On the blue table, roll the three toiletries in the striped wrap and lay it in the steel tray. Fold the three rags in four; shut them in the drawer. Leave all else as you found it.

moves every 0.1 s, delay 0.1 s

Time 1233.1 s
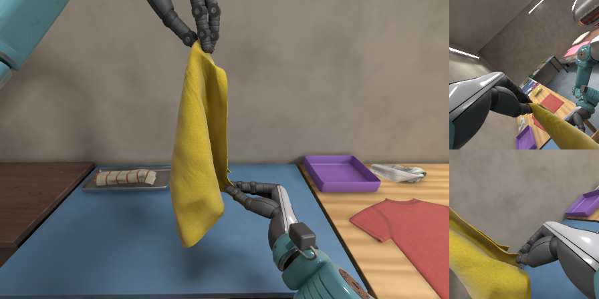C528 R505563330416500555555500584000t513539625i518548625m503547625e587604262 L493502333546588491413547516000t515460625i522451625m504451627e430516295 E500529

hold
hold
hold
hold
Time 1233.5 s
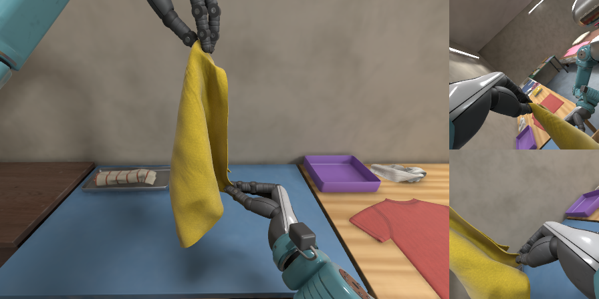C528 R505563330416500555555500584000t513539625i518548625m503547625e587604262 L493502333546588491413547516000t515460625i522451625m504451627e430516295 E500529

hold
hold
hold
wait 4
R503500500503499499500 L498501500
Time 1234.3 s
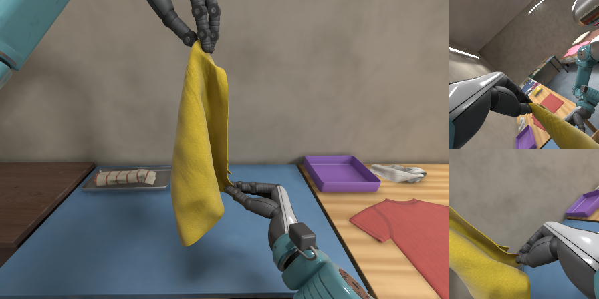C528 R505563330416500555555500584000t513539625i518548625m503547625e587604262 L493502333546588491413547516000t515460625i522451625m504451627e430516295 E500529

R506499501506497497500 L497503500
R510499502509494496500 L495505500
R512498502512492495500 L493506500500499500500
R513498502513492494500 L492506500
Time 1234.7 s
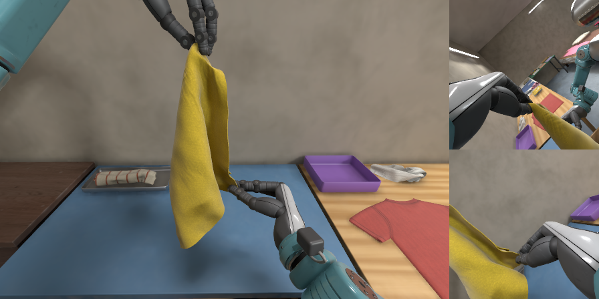C528 R507563331414499551551491586000t513539625i518548625m503547625e593602261 L492503333546588492413547515000t515460625i522451625m504451627e428517295 E500529

R513498502513492494500e528484492 L491506500
R513498502513492495500e527482493 L492507501500499500500
R513498501513491495500e524483494 L492506501
R512498501513491494500e518487493 L492506500
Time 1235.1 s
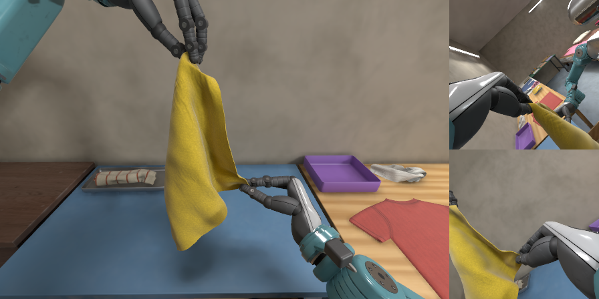C528 R512562331408497540539471587000t513539625i518548625m503547625e605596257 L488506333547588492413547514000t515460625i522451625m504451627e423521295 E500529

R512498502513492494500e511495491 L492507500500499500500
R511498502512493493500e504501491 L493507500
R509498501512494492500e500504493 L493507500
R507497501512495491500 L494508500
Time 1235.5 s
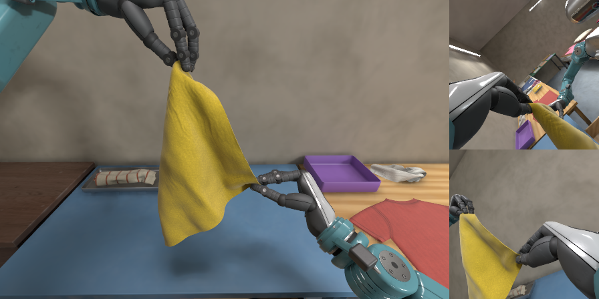C528 R517561331404500528525452584000t513539625i518548625m503547625e611593254 L485508333547588493413547513000t515460625i522451625m504451627e419524295 E500529

R505497501512496490500 L495508500
R504496501512497490500 L495509500e490503498
R503496501512498490500 L495509501e491503498
R503496501512498489500 L494508500e493506499
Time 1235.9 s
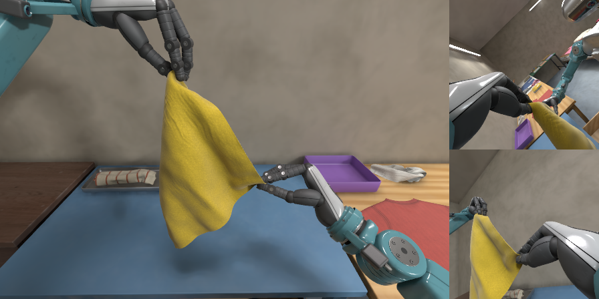C528 R520560331403510523511435575000t513539625i518548625m503548625e611593253 L483512333547588493413547513000t515460625i522451625m504451627e416526295 E500529

R504496501512497489500 L495509500500499500500
R504496501512497489500 L495509500
R503496501512497489500 L495509501
R503496501512497489500 L495508500
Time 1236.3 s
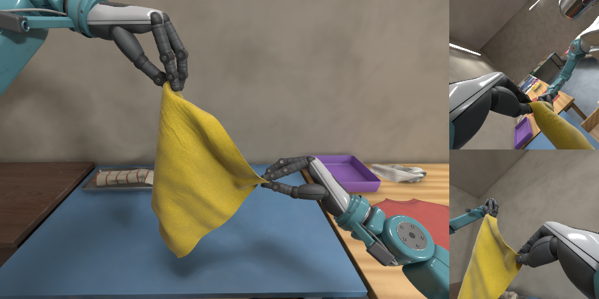C528 R521559332405521522497422563000t513539625i518548625m503548625e611592255 L481516334547588494413547512000t515460625i522451625m504451627e413529294 E500529

R504496500512497490500 L495508500
R504496500511497490500 L495508500
R503496500511498490500 L496508500
R502498501507499493500 L497505500
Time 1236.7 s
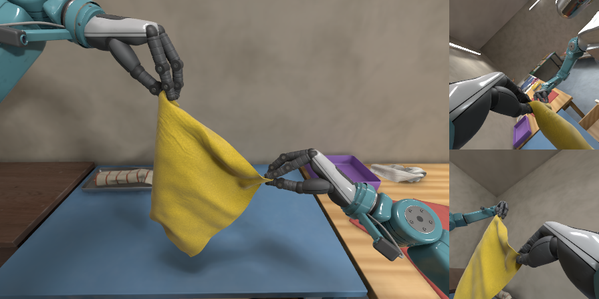C528 R523558332408532523482414548000t513539625i518548625m503548625e610591257 L479519334547588494413547512000t515460625i522451625m504451627e410532294 E500529

hold
hold
hold
hold
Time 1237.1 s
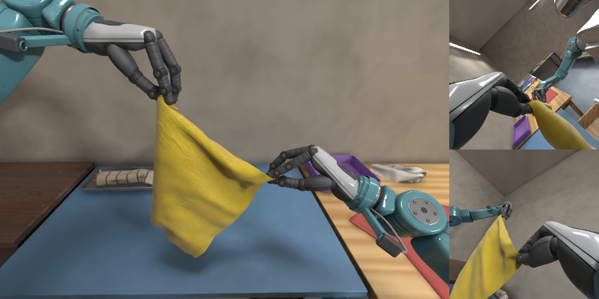C528 R523557332410536524476413542000t512539625i518548625m503548625e611590258 L478520334547588494413547512000t515460625i522451625m504451627e409533294 E500529

R501499500505499496500 L498504500
R503497500510497491500 L496507500
R503496500512497489500 L495509501500499500500
R503496500512497489500 L495509501
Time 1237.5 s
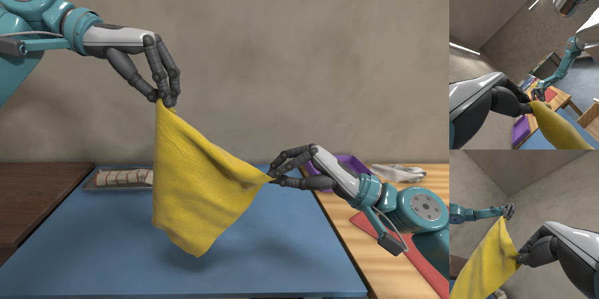C528 R524557332412540525470412536000t512539625i518548625m503548625e611589259 L477522334547588494413547512000t515460625i522451625m504451627e408534294 E500529

R503497500512497489500 L495509500
R503496500510498489500 L495509500
R502496500504503489500e515477502 L496511500
R501496500497508490500 L496514500500499500500
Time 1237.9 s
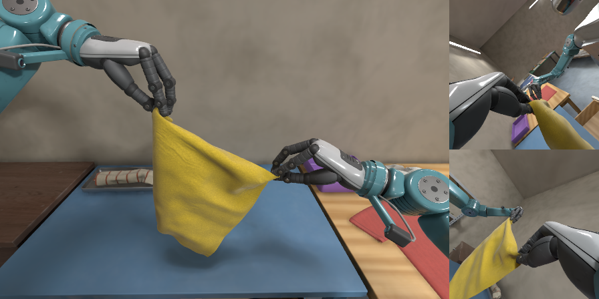C528 R526556332418550529454413520000t512539625i518548625m503548625e611585263 L475526334547588494413547512000t515460625i522451625m504451627e406537293 E500529

R502496500494511490500 L496514500
R501496500494512490500 L496515500
R501496500494512490500 L497515501500499500500
R501495500494511491500 L497515501
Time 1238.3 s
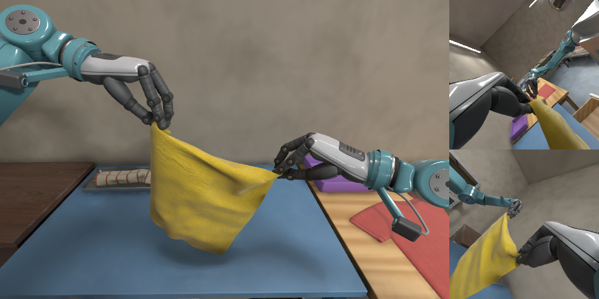C528 R527555333432563537445423532000t512539625i518548625m503548625e620570262 L473532334547588495413547511000t515460625i522451625m504451627e403542292 E500529

R501496500493511490500 L496515500
R500496501493511490500 L496515500500499500500
R500496501494512490500 L497514501
R500496501494512491500 L497514501e493505495
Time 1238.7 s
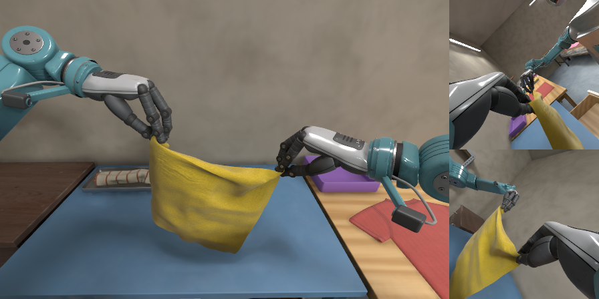C528 R528554333448576540441435548000t512540625i518548625m503548625e622560265 L472538334547588495412547509000t515460625i522451625m504451627e400546290 E500529

R501497500495514494500 L498514500500500501500e494504496
R500498500496515496500 L498512499
R499499500496516497500 L499511500500499501500
R499500500496516498500 L499511500500500501500
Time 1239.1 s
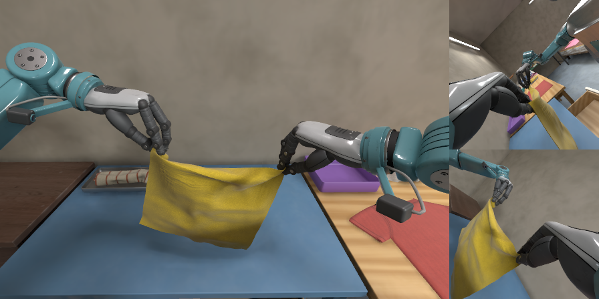C528 R528553333464583543447444564000t512540625i518548625m503548625e619558270 L471544334546588496412547509000t515460625i522451625m504451627e398549289 E500529

R499500500497516498500 L499511500500500502500
R499500499497516498500 L499511500
R499499499497516498500 L499511500500500501500
R499499500497515498500 L499511500
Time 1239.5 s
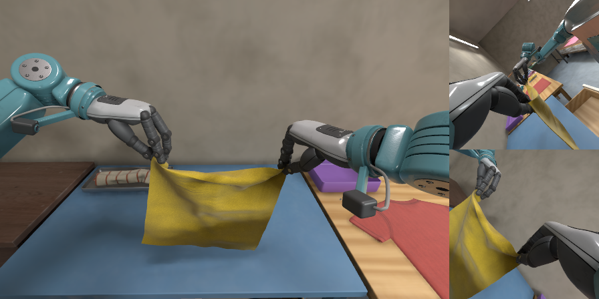C528 R528553333477586545462449577000t513539625i518548625m503548625e613556277 L470549334545589496411545509000t515460625i522451625m504451627e397551288 E500529

R500500500497513498500 L499509500500500501500
R500500500498509499500e491492509 L499506500
R500500500499505499500
hold
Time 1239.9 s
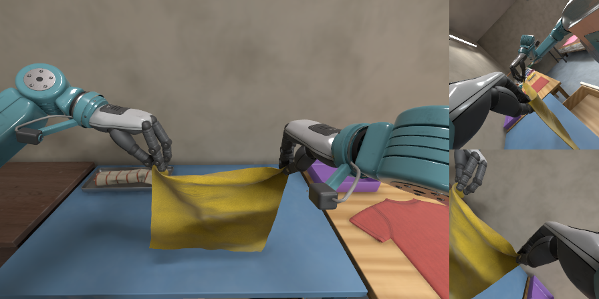C528 R529553333487588545476453585000t513539625i518548625m503548625e607553283 L470553334544590496411544509000t515460625i522450625m504451627e397553287 E500529

hold
hold
hold
hold
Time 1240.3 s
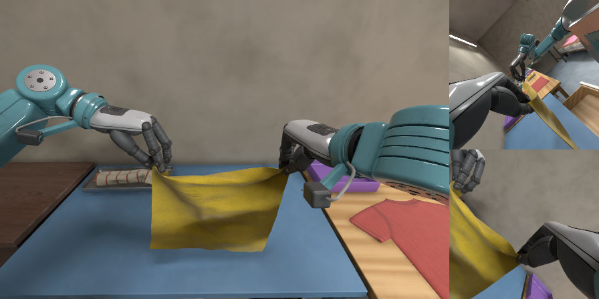C528 R529553333488588545477453585000t513539625i518548625m503548625e607553283 L470553334544590496411544509000t515460625i522450625m504451627e397553287 E500529

hold
hold
hold
hold
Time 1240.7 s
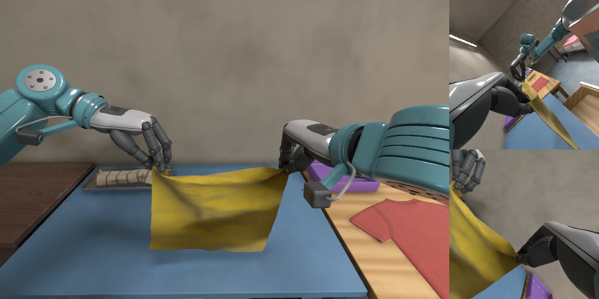C528 R529553333488588545477453585000t513539625i518548625m503548625e607553283 L470553334544590496411544509000t515460625i522450625m504451627e397553287 E500529

E500502
E500518
E500543
E500563
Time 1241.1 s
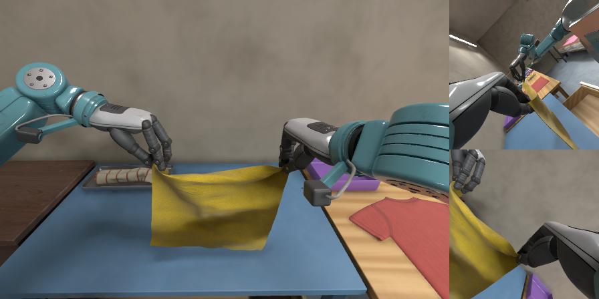C529 R529552333488588545477453585000t513539625i518548625m503548625e607552283 L470552335544590496411544509000t515460625i522450625m504451627e397552287 E500530

E500565
E500546
hold
hold
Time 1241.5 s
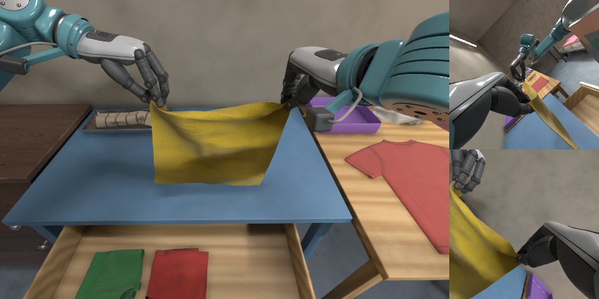C544 R529547336488588545477453585000t513539625i518548625m503548625e607547286 L470547337544590496411544508000t515460625i522450625m504451627e397547290 E500544

hold
hold
hold
hold
R499493504501500501500 L501500503500499499500
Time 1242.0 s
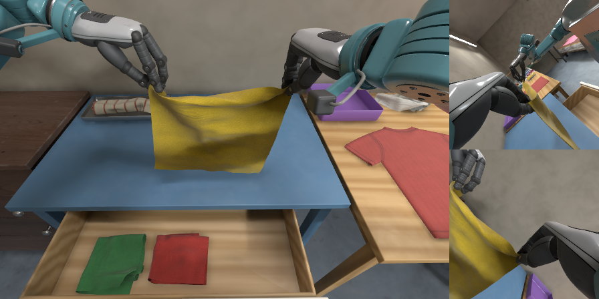C545 R529547336488588545477453585000t513539625i518548625m503548625e607546286 L470546337544590496411544508000t515460625i522450625m504451627e397546290 E500546

R497485508 L503500507500497498500
R495476512502499501500 L504500512500496498500
R494470515504499501500 L505500515500495497500
R494467517504499501500 L507499516500494496500
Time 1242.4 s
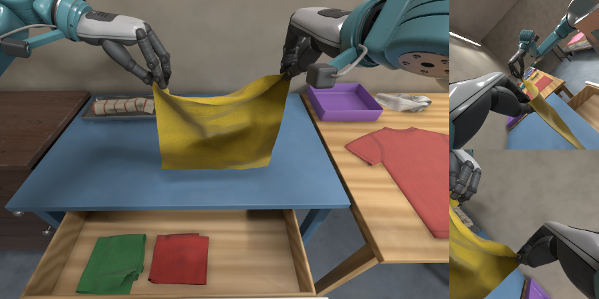C545 R527539340487587547477451584000t513539625i518548625m503547625e605544288 L471546341546589498411546505000t515460625i522450625m504451627e398547291 E500546

R493467518504499501500 L507500515500494496500
R493467518504499501500 L506500516500494497500
R493467517504499501500 L507500516500494497500
R491468518504499502500 L508498516501493496500
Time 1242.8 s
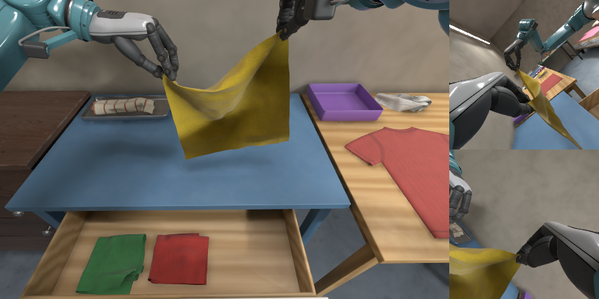C545 R524525348485584552476446581000t513539625i518548625m503547625e599538292 L474546348551586502414551497000t515460625i522450625m504451627e400548292 E500546

R488470519504499502500 L509497515501493495500
R486471519504499501500e483483507 L510496515501493494500
R484472519504499501500 L511496515501493494500
R484473520504499501500 L512495515502493494500e504501502
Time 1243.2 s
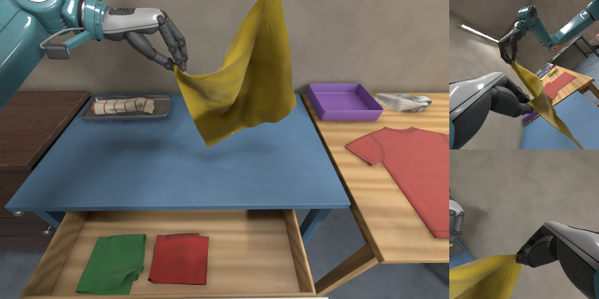C545 R519512356482581556476442578000t513539625i518548625m503547625e592531295 L479545355557582508419557489000t515461625i522450625m504451627e403549293 E500546

R483473520504499502500 L512495515502493494500
R483472520504499502500 L512495515502493494500
R483473520504498501500 L512495515501493494500
R483473520504498501500 L512495515501493494500
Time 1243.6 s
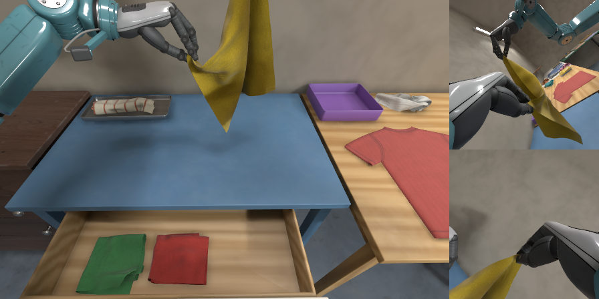C545 R512500365480578559476438574000t513539625i518548625m503547625e582524298 L484542361562577516425564482000t515461625i522451625m504451627e405550295 E500546

R484474519504499502500 L511495515502493494500
R487479516504499501500 L509496512501494495500
R490485511503499501500 L507497508501496497500
R495491506 L504499504501498498500
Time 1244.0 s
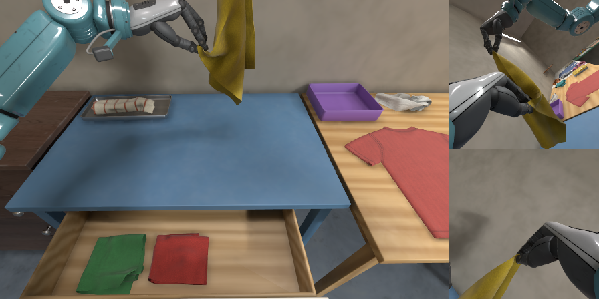C545 R505490372478575562475434571000t513539625i518548625m503547625e572518299 L489540367566571522432570477000t515461625i522451625m504451627e408551296 E500546

hold
L500499500500499500500
hold
L500500500
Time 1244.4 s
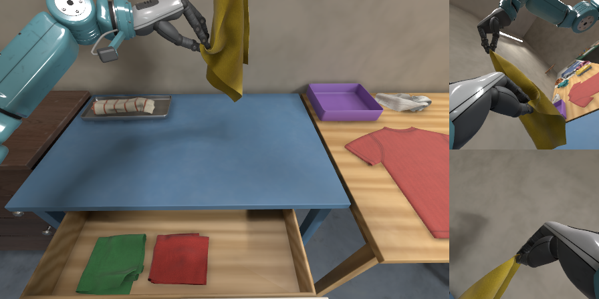C545 R505489373477574563475433570000t513539625i518548625m503547625e570517299 L489540368567571524434571476000t515461625i522450625m504451627e409552296 E500546

hold
hold
hold
hold
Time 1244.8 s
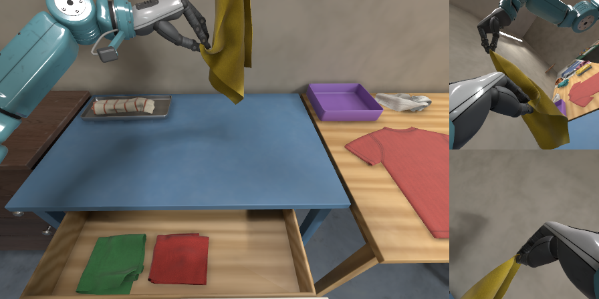C545 R505489373477574563475433570000t513539625i518548625m503547625e570517299 L489540368566571524433571476000t515461625i522450625m504451627e409552296 E500546

hold
Lt501485494i499506497m500504497
Lt501498497i499494500m500493498
Lt500511499i499488500m500483499
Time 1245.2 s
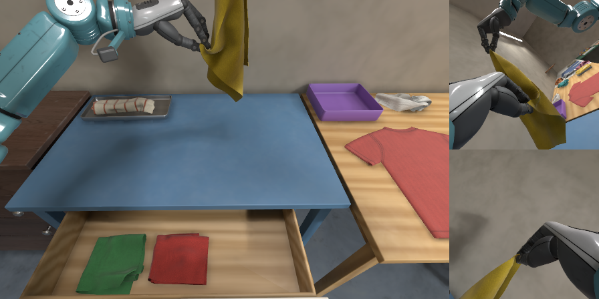C545 R505489373477574563475433570000t513539625i518548625m503547625e570517299 L489540368566571524433571476000t515460625i522450625m504450626e409552296 E500546

Lt500516500i499482501
Lt500516501i500484500m500486501
Lt500508500i500491500m500493500
Lt500502500i500498500
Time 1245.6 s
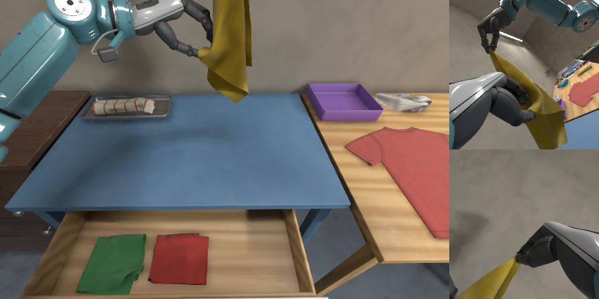C545 R505489373477574563475433570000t513539625i518548625m503547625e570517299 L489540368566571524433571476028t515475625i521431626m504432626e409552296 E500546

hold
hold
hold
L499500500
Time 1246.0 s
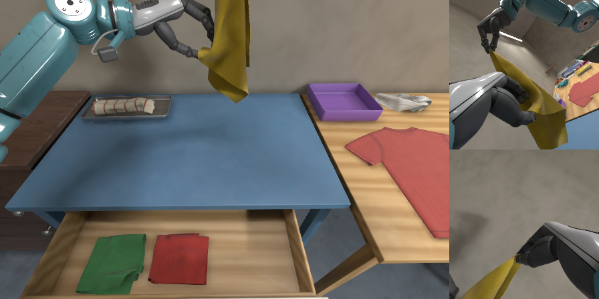C545 R505489373477574563475433570000t513539625i518548625m503547625e570517299 L489540368566571524433571476030t515476625i521431626m504430625e409552296 E500546

L499499500
L498499500
L497500500
L492501497501498498500
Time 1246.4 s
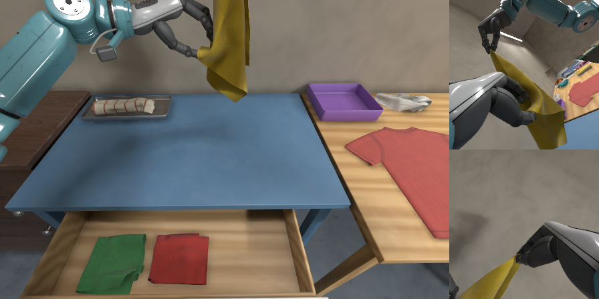C545 R505489373477574563475433570000t513539625i518548625m503547625e570517299 L489540368566571524433571476030t515476625i521431626m504430625e409552296 E500546

L484503493502495495500
L477504490504492492500
L474505488505490490500e467521473
L477506488503490489500
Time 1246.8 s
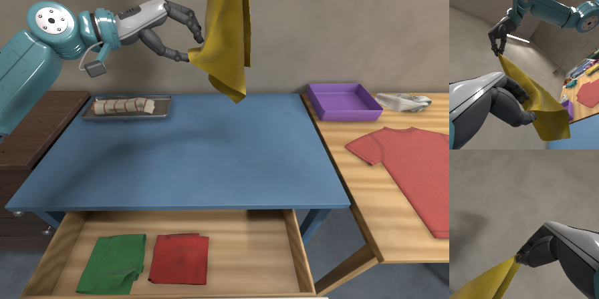C545 R505489373477574563475433570000t513539625i518548625m503547625e570517299 L481541365570564533442577474030t515476625i521431626m504430625e401557291 E500546

L484506491499491488500
L491506494496492487500
L496506496495492486500
L499506497494492486500
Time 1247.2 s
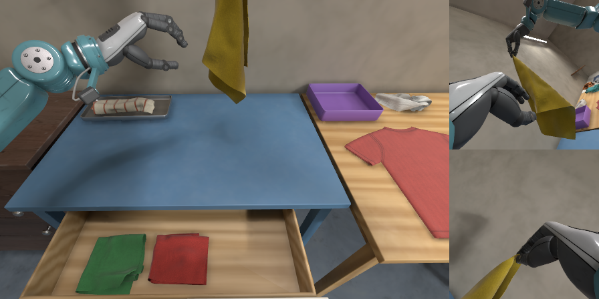C545 R505489373477574563475433570000t513539625i518548625m503547625e570517299 L475543362575552542461585465030t515476625i521431626m504430625e392564281 E500546

L500506497494493486500
L501507497494493486500
L500507498494493486500
L500506497494493486500
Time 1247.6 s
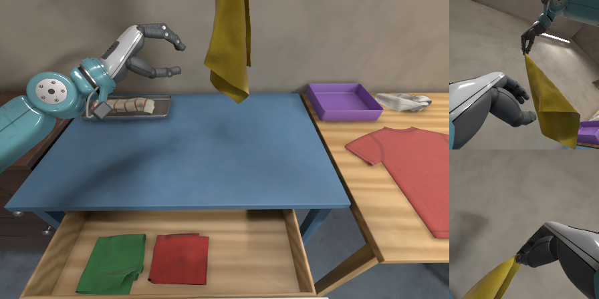C545 R505489373477574563475433570000t513539625i518548625m503547625e570517299 L475545361580539546483587454030t515476625i521431626m504430625e389567277 E500546

L500506497494493486500
L500506497494493485500e496496497
L500506497494493486500e500503497
L500506497494493486500
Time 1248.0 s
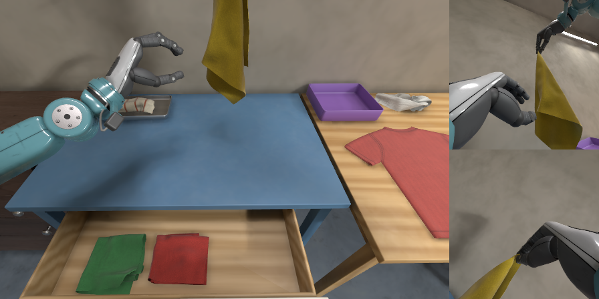C545 R505489373477574563475433570000t513539625i518548625m503547625e570517299 L475547360582526551507584446030t515476625i521431626m504430625e386565275 E500546

L500506497494492486500
L501507497493492486500
L501506497494493486500
L501506497494493486500
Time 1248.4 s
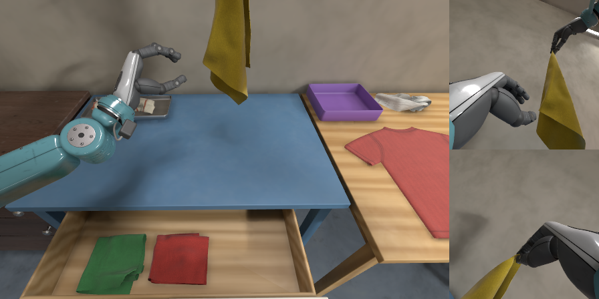C545 R505489373477574563475433570000t513539625i518548625m503547625e570517299 L475549359580515558530574440030t515476625i521431626m504430625e387568274 E500546

L500506497494493486500
L500506496494493486500
L501506497494493486500
L501505497494493488500
